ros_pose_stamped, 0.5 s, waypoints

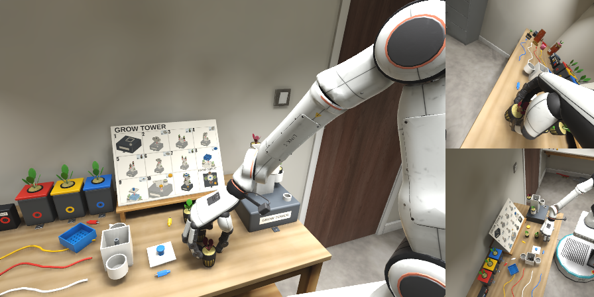R 383 327 65, 1 0 -100, -1 100 0, 37, tips 21 37 176, 34 95 178, 9 94 178, -14 57 88, -30 57 79. Base. Camera -140 394 616, 90 -17 -39, -17 -98 3
pose: {position: {x: 0.3832, y: 0.3273, z: 0.0654}, orientation: {x: -0.004, y: 1.000, z: 0.000, w: 0.005}}
gripper: {position: 0.0369}
thumb: {thumb_x: 0.0212, thumb_y: 0.0366, thumb_z: 0.1761}
index: {index_x: 0.0337, index_y: 0.0952, index_z: 0.1783}
middle: {middle_x: 0.0092, middle_y: 0.0944, middle_z: 0.1776}
ring: {ring_x: -0.0138, ring_y: 0.0572, ring_z: 0.0880}
little: {little_x: -0.0297, little_y: 0.0568, little_z: 0.0789}
base: {forward: 0.0000, left: 0.0000, turn_left: 0.000}

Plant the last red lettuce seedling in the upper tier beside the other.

pose: {position: {x: 0.4102, y: 0.2545, z: 0.1419}, orientation: {x: -0.021, y: 1.000, z: 0.000, w: 0.004}}
gripper: {position: 0.0220}
thumb: {thumb_x: 0.0214, thumb_y: 0.0439, thumb_z: 0.1745}
index: {index_x: 0.0335, index_y: 0.0901, index_z: 0.1773}
middle: {middle_x: 0.0092, middle_y: 0.0916, middle_z: 0.1771}
ring: {ring_x: -0.0146, ring_y: 0.0589, ring_z: 0.0803}
little: {little_x: -0.0301, little_y: 0.0589, little_z: 0.0728}
base: {forward: -0.0001, left: -0.0001, turn_left: 0.000}
